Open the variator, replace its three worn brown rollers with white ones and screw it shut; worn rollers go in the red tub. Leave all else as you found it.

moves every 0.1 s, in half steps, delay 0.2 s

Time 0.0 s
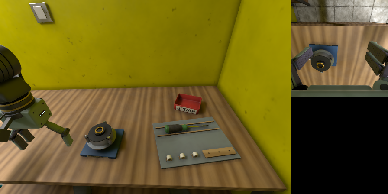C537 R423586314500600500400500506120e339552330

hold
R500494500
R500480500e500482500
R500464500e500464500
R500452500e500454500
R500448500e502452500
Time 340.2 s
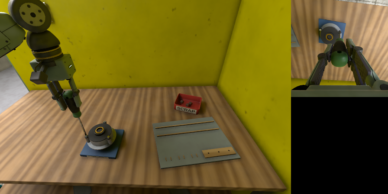C537 R435567340500600500400500499031e380542278

R498498500500390500500e501492494
R496500501500388500500e499498496
R496500499500386500500e498502498
R498498498500386500500e498502500
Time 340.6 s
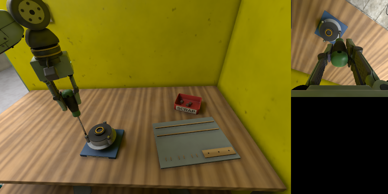C537 R435566340500600500421500439031e380539277

R500500498500382500500e498500498
R500500498500386500500e497500496
R500500498500386500500e498502498
R500500498500384500500e498502498
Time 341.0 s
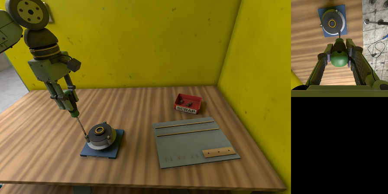C537 R435566340500600500505500400031e380539276

R500500498500382500500e500500498
R500500498500384500500e500500498
R500498498500386500500e500502500
R502498498500382500500e500500500
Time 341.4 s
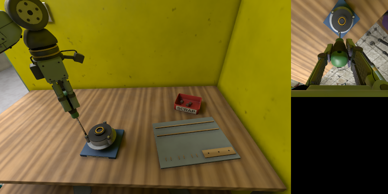C537 R435566339500600500579500439031e380539276

R502500500500382500500e500500500
R502500500500384500500e500500500
R502500500500384500500e500500500
R502500500500384500500e500498500
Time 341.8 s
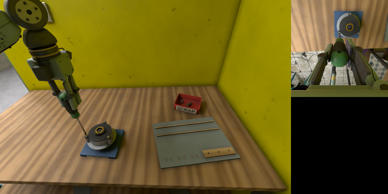C537 R435566339500600500599500511031e380539276

R502500500500382500500e500500502
R502500500500384500500e502498502
R502502502500386500500e502498502
R502502502500392500500e501506506
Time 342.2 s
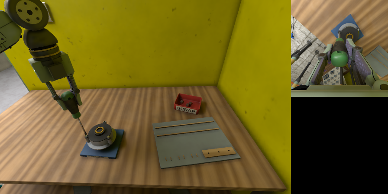C537 R435566339500600500556500583031e380539276

R500508500500432500500e497512506
R500512500e497512505
hold
hold
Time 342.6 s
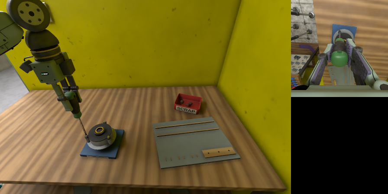C537 R436567339500600500497500600031e380540277

hold
R500508500500548498500e498502498
R498508498500596500500e496510503
R498508500498614500500e496508501
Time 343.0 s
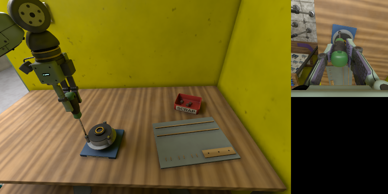C537 R436567339500600500511500599031e380540277

R498508500498618500500e497500496
R498508500500620500500e496506499
R498508500500620498500e495504497
R498508502498618498500e498508502
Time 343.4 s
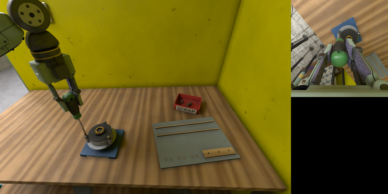C537 R435567339499600500575500566031e379541277

R498508502498616500500e498506500
R498508502500616500500e497500496
R498508502500618498500e496506501
R498508502498620498500e498504500
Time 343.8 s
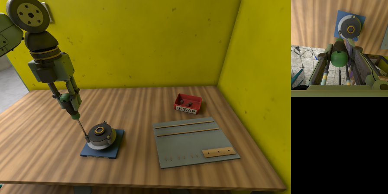C537 R435567339499600500597501476031e379541277

R501508504498620498500e500498498
R501508504498616498500e498506502
R500508502500618498500e498506502
R502508502498618498500e499510504
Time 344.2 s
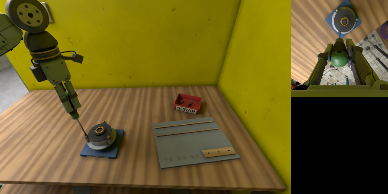C537 R434567340499600500544501410031e379541277

R502508502498618498500e498506502
R502508502498618498500e498504502
R502508502498618498500e499506504
R502508502498618500500e500500500
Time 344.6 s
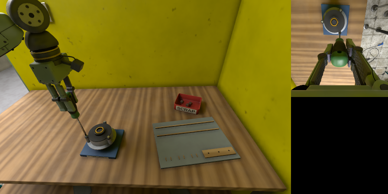C537 R435567340499600501470501405031e379541277

R502508502498616500500e500504502
R502508500498620498500e498506502
R502506500498608498500e498506502
R502500500498568500500
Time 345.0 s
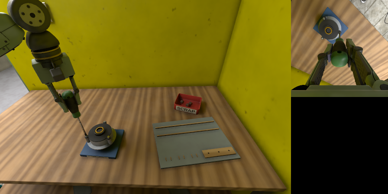C537 R435567340499600501408500461031e380541278

R502494500498520500500
R500492500500458498500
R498494500500410498500e502482488
R498498500500388500500e501490494
